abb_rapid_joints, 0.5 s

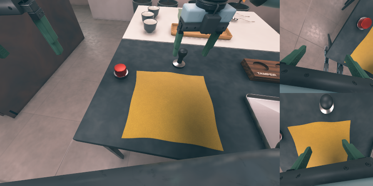R joints 144 41 -92 98 -72 99 -116, 514 -205 149, -1 0 -100, -10 -99 0, 86. L joints 155 44 -93 103 -63 103 -118, 465 214 217, 0 0 -100, 0 -100 0, 110. Torso joints 312. Base. Camera 216 -8 362, 58 -6 -81, -11 -99 0
T_ROB_R: MoveAbsJ [143.8,41.0,-91.8,98.3,-72.3,99.3,-115.7], vmax, fine, tool0;
T_ROB_R: g_MoveTo 86.0;
T_ROB_L: MoveAbsJ [155.2,44.0,-92.9,103.1,-62.9,103.3,-118.3], vmax, fine, tool0;
T_ROB_L: g_MoveTo 110.0;
Set_torso [311.6];
Set_base [0.0,0.0,0.0];

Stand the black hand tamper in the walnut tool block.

T_ROB_R: MoveAbsJ [139.0,33.3,-93.0,72.4,-78.9,99.1,-129.5], vmax, fine, tool0;
T_ROB_R: g_MoveTo 73.0;
T_ROB_L: MoveAbsJ [155.2,44.0,-92.9,103.2,-62.8,103.3,-118.2], vmax, fine, tool0;
